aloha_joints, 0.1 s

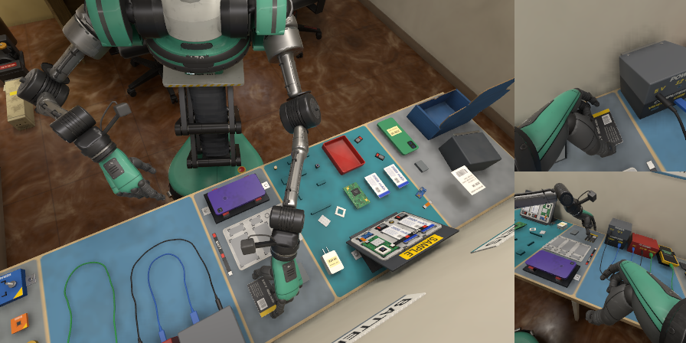R joints 44 51 -29 120 71 -72 33, 481 -113 123, -16 40 -91, 93 36 0, 45, tips 15 6 125, 15 89 126, 6 43 74, -10 40 66, -21 39 60. L joints 68 16 -38 54 30 -58 51, 759 149 42, 15 -37 -92, -93 -37 -1, 55, tips 15 1 124, 15 -95 125, 6 -44 74, -10 -40 66, -21 -39 59. Torso joints 213. Base. Camera 800 84 754, -47 9 -88, 9 99 6
[1.180, 0.280, -0.669, 0.948, 0.528, -1.011, 0.890, 0.57, 0.015, 0.001, 0.124, 0.015, -0.095, 0.125, 0.006, -0.044, 0.074, -0.010, -0.040, 0.066, -0.021, -0.039, 0.059, 0.776, 0.886, -0.506, 2.090, 1.232, -1.253, 0.584, 0.47, 0.015, 0.006, 0.125, 0.015, 0.089, 0.126, 0.006, 0.043, 0.074, -0.010, 0.040, 0.066, -0.021, 0.039, 0.060, 0.213, 0.000, 0.000, 0.000]

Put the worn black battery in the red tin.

[1.178, 0.279, -0.668, 0.942, 0.528, -1.004, 0.887, 0.57, 0.015, 0.001, 0.124, 0.015, -0.095, 0.125, 0.006, -0.044, 0.074, -0.010, -0.040, 0.065, -0.021, -0.039, 0.059, 0.776, 0.886, -0.507, 2.090, 1.231, -1.253, 0.585, 0.47, 0.015, 0.005, 0.125, 0.015, 0.089, 0.126, 0.006, 0.044, 0.074, -0.010, 0.040, 0.066, -0.022, 0.039, 0.059, 0.213, 0.000, 0.000, 0.000]
